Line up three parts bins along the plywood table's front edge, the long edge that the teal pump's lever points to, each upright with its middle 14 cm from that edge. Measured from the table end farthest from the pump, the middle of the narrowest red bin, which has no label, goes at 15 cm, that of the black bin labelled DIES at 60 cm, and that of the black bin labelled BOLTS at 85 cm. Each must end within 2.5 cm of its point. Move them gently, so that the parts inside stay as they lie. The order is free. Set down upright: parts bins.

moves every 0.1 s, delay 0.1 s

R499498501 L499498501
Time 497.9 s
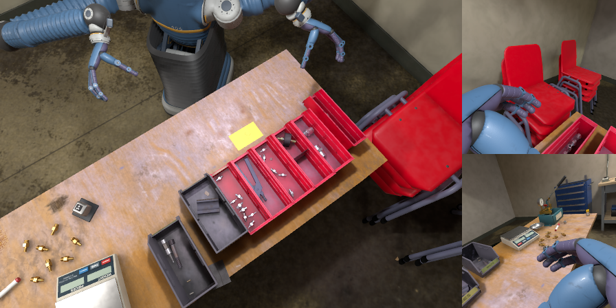C570 R399725390560556442431498427116t515473639i523611642m506611642r489611637e272740459 L577720411516567427402502479116t515527639i523389642m506389642r489388637e615722538

R501499498t500503501i500496500m500496500r500496500
R504500494500501500500t500506502i500493500m500493500r500493500
R510503485500502501500t500509502i500490500m500490500r500490500
R516504475500502501500t500510501i500490500m500490500r500490500
R522506465500503501500t500509503i500490500m500489500r500489500 L500498501
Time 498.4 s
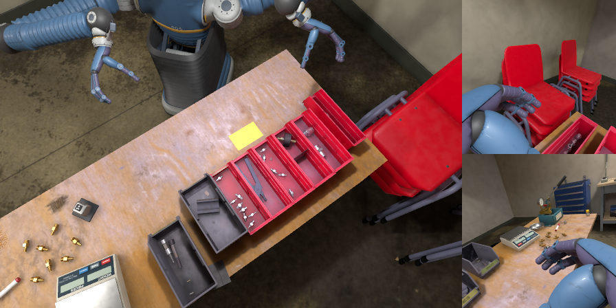C570 R404726383558556441430498428102t515483641i523600642m506600642r490601637e277740453 L577720411516567427402502479116t515527639i523389642m506389642r489388637e615722538

R525508458501504501500t500509501i500490500m500489500r500489500
R528509455501505502500t500511500i500489500m500489500r500489500
R528509454500505502500t500512500i500489500m500490500r500490500
R528509454500505502500t500504500i500489500m500490500r500490500
R528509454500505501500t500503500i500490500m500489500r500490500
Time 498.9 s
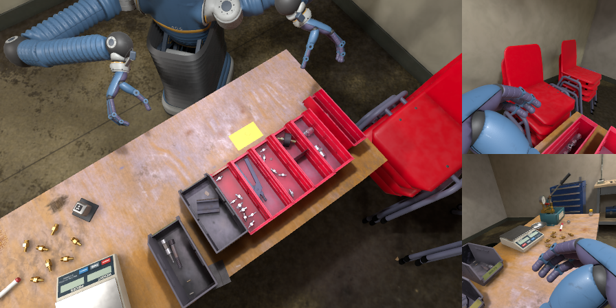C570 R418732359551559438425496434071t515496645i523582642m506583642r490584637e295739436 L577720411516567427402502479116t515527639i523389642m506389642r489388637e615722538

R529508454500505501500t500504498i500490500m500489500r500489500
R529508453500505502500t500507499i500495500m500495500r500495500
R529508453500505502500t500506501i500495500m500495500r500495500
R528509454500505501500t500507501i500496500m500496500r500496500
R528508454500505501500t500509501
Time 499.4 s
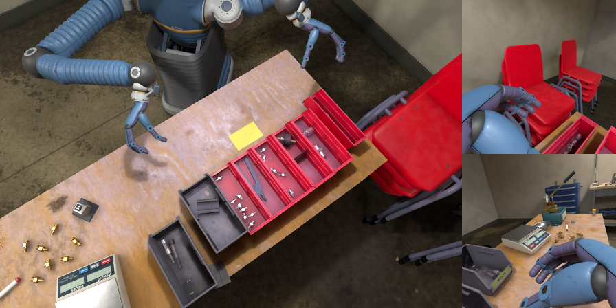C570 R433738334544562435420495441053t515503644i523571642m506571642r490572637e317738423 L577720411516567427402502479116t515527639i523389642m506389642r489388637e615722538

R528508453500504502500t499500500i500499500m500499500
R529508453500504502500t500508501i500494499m500497499
R528508454500505501500t500501500i500499500m501500500
R528508454499505501500t500504500i500501500m500501500
R528508453499505502500t500502500i500501500m500501500e557498488
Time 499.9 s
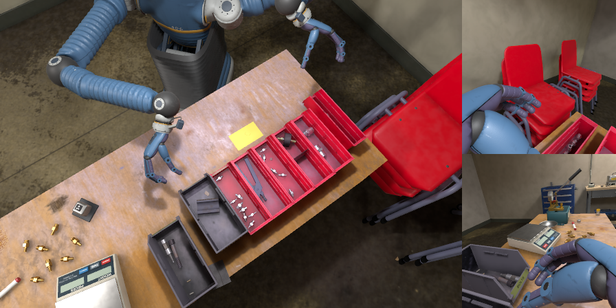C570 R448744308537564433415493447044t515510644i523568642m506570642r490570637e343738414 L577720411516567427402502479116t515527639i523389642m506389642r489388637e615722538

R526507457500505502500t500511501i499495498m500497499e556487493
R523505463500504501500t500501500i500501500m500500501e554476497
R517501472t500499500m500501501e542480500
R510500482499502500500
R504499491
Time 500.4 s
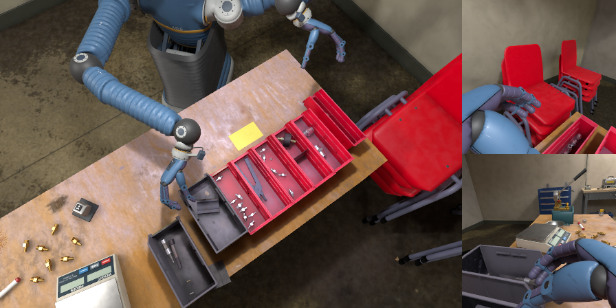C570 R459747290531565431413491452042t515513645i523570642m506570642r490570637e365729413 L577720411516567427402502479116t515527639i523389642m506389642r489388637e615721538

hold
hold
hold
hold
hold
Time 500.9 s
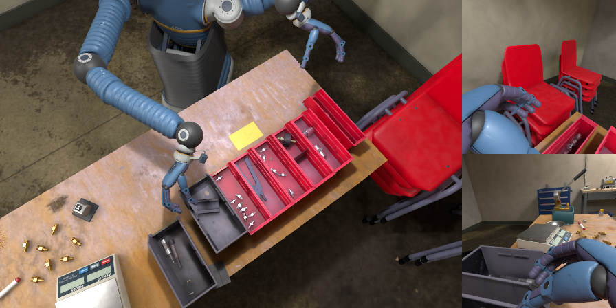C570 R460748289531565431412491453042t515513645i523570642m506570643r490570637e367730412 L577720411516567427402502479116t515527639i523389642m506389642r489388637e615721538

hold
R498497501
R498496502
R498496502
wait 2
R500501500i500499500m500498499r500499500
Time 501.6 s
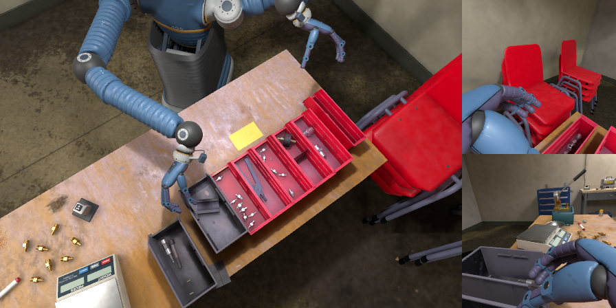C570 R459747289531565431412491453042t515513645i523570642m506570643r490570637e366730413 L577720411516567427402502479116t515527639i523389642m506389642r489388637e615721538

R501506498t500504500i500496500m500494500r500495500
R502513496
R503517494t500504500i500495500m500495500r500495500
R504519494t500504500i500496500m500494500r500495500
R504520495t500504500i500496500m500494500r500495500
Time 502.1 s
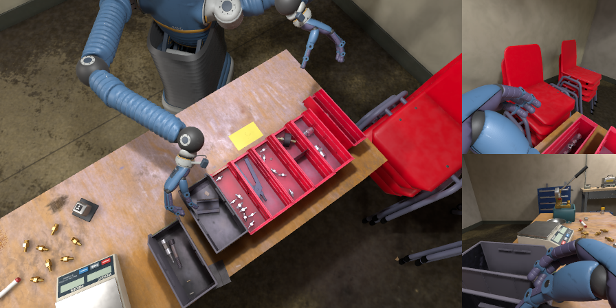C570 R461755286531565431412491453030t515518645i523564642m506562642r490564637e369734412 L577720411516567427402502479116t515527639i523389642m506389642r489388637e615721538

R504520496t500504500i500496500m500495500r500495500
R503518496t500504500i500496500m500494500r500495500
R502514498t500504500i500495500m500494500r500495500
R500509499t499500500i500495500m500494500r500495500
R499504500t500499500i500495500m500494500r500495500
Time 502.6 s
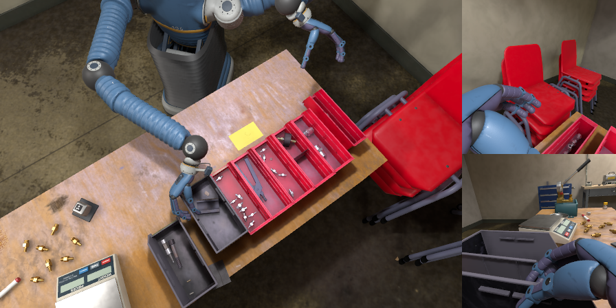C570 R463764284531565431412491452018t515522645i523558642m506553642r490556637e371738411 L577720411516567427402502479116t515527639i523389642m506389642r489388637e615721538

Ri500495500m500494500r500495500
R499499500i500495500m500494500r500495500
Rt499500500i500495500r500495500
Ri500495500r500495500
Ri500495500m500499499
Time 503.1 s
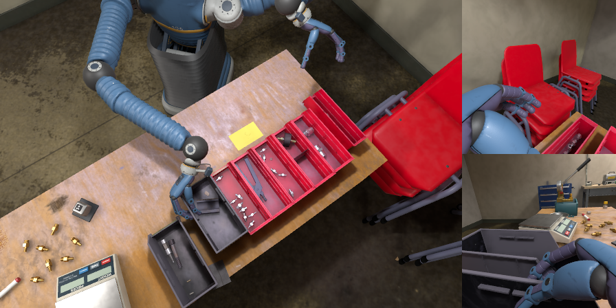C570 R463765284531565431412491453013t516520645i523550642m506546643r490548638e371739411 L577720411516567427402502479116t515527639i523389642m506389642r489388637e615721538

Rt499506500i499498499m500497498r500496500
Rt500519500i498493496m499494497r500495500
Rt501533498i497488493m499491495r500496498
Rt501536496i497486492m499489494r501493496
Rt501535496i497485492m500488494r501492496
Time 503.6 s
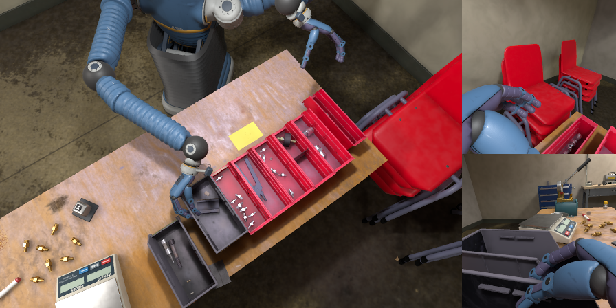C570 R463765284531565431413491452006t516524645i522546641m506546643r489546638e371739411 L577720411516567427402502479116t515527639i523389642m506389642r489388637e615721538

R497499501r501493496
R495499503t501533496
R491499507i495486493
R487499512
R482499518
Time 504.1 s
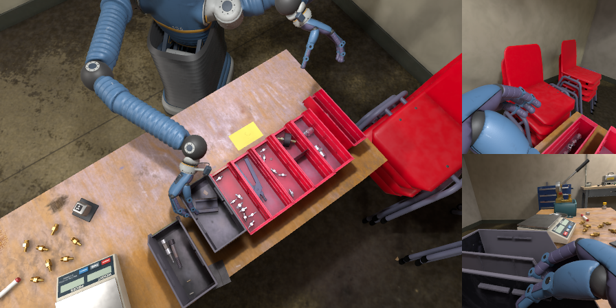C570 R460765286530565430412490453006t517525645i522547641m508546643r490546638e367738411 L577720411516567427402502479116t515527639i523389642m506389642r489388637e615721538

R478499523
R473499529
R470499534
R468499538t499532496m497487493
R469499541
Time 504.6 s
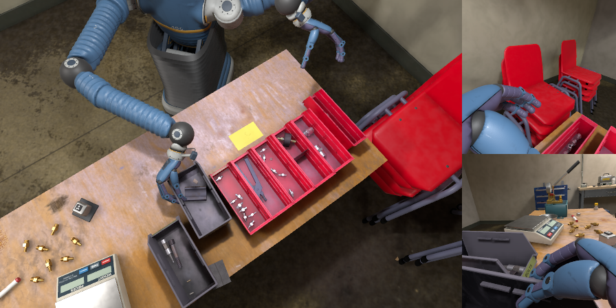C570 R448765299530564430412490453006t517525645i522547642m508546643r490546638e351737413 L577720411516567427402502479116t515527639i523389642m506389642r489388637e615721538

R470500542
R470500542
R469500541
R469500541
R470500542
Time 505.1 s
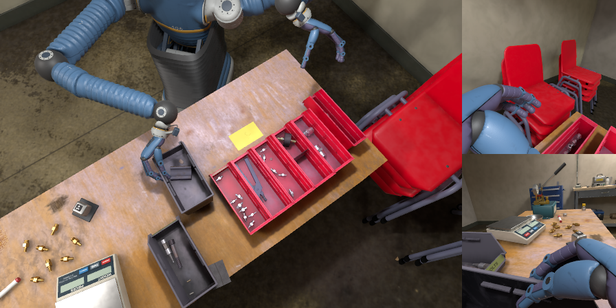C570 R433765320530564430412490453006t516525645i521547642m505546643r490546638e328735419 L577720411516567427402501479116t515527639i523389642m506389642r489388637e615721538

R472500543
R477500543
R485500543
R497500541
R508500539
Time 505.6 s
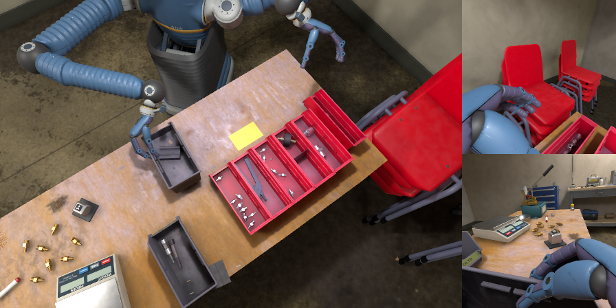C570 R421764342530564430412490453006t516525645i521547642m505546643r490546638e311733427 L577720411516567427402502479116t515527639i523389642m506389642r489388637e615721538

R520500537e512489496
R530500535e525475493
R534500531e532462495 L499498502
R533500526e532470494
R528500521
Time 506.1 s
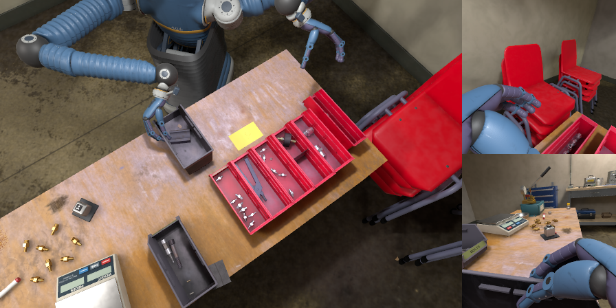C570 R433764359530564430412490453006t515526645i521547642m505546643r490547638e317723427 L577720411516567427402502479116t515527639i523389642m506389642r489388637e615722538

R522500517t500531496i498486493
R516500512
R511500508e514493497
R507500505e509492499 L499498501
Re505497499
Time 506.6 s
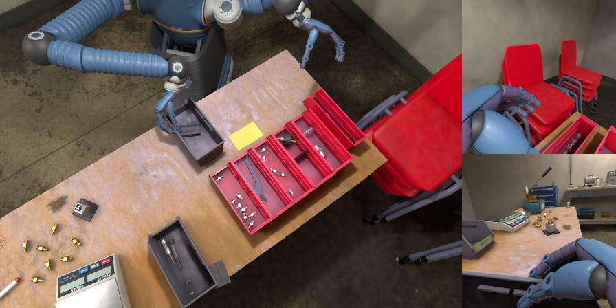C570 R443764365530565430412490453006t515526645i522547642m505546643r490547638e327717425 L577720411516567427402502479116t515527639i523389642m506389642r489388637e615722538

hold
Ri498487494m501486492
R500500501
Rt500524498i498491495m499490494r500494496
Rt499508500i498497499m497496498r500498499
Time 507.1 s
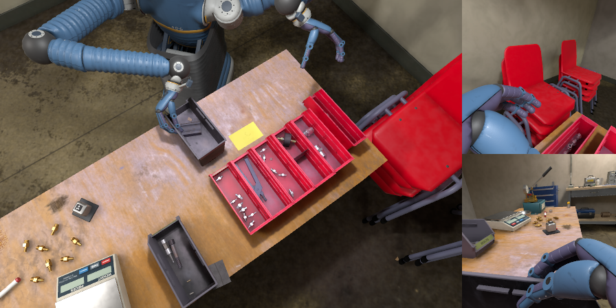C570 R443765365530565430412490453006t515525645i524546642m509546643r490547638e328715425 L577720411516567427402502479116t515527639i523389642m506389642r489388637e615722538

R500498501t499500500i499500500m496500500r500501500
Rt499499500i499501500m499500500
Rm499501500r500501500
Rt499500500i499501499
Rt500498500i500503499m499503499r500503500
Rt500493500i500510500m500509499r500508499
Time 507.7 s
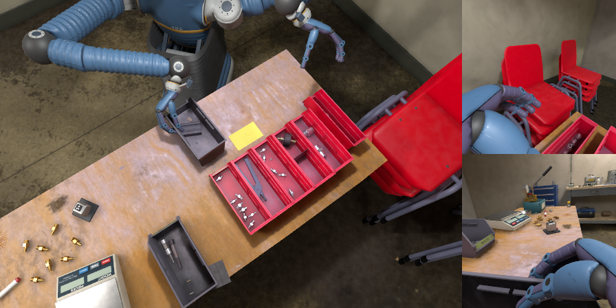C570 R443765365531565431412491453012t515522645i522550641m505549644r490550639e328716425 L577720411516567427402502479116t515527639i523389642m506389642r489388637e615722538

Rt500488499i500515500m500514498r500509498
Rt500487499i500515501m501517499r500512499
Rt500490499i500512501m501513500r500511500
Rt500496499r500511500
R499494501r500507500
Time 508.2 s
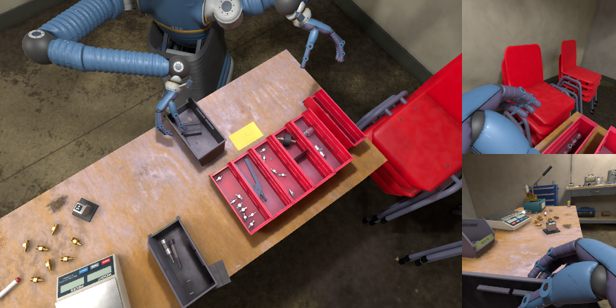C570 R443765365531565431412491453047t515507644i522569642m506569642r490567637e328716425 L577720411516567427402502479116t515527639i523389642m506389642r489388637e615722538

R499489501t500502500
R500479501t500502500
R500471501t500503500
R499465499
R498465497t500502500
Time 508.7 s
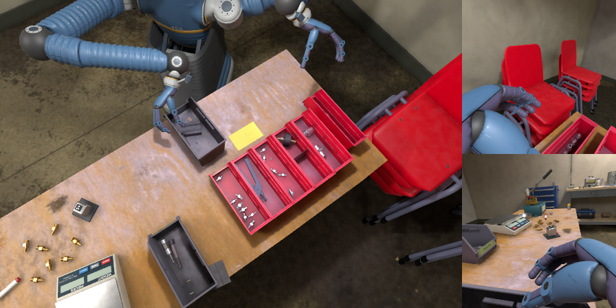C570 R443756365531565431412491453044t515511644i522570643m506570643r490571637e328712426 L577720411516567427402502479116t515527639i523389642m506389642r489388637e615722538

R498470488t500501500
R497478476
R496487462499500499500
R495496452
R494501447498500499500
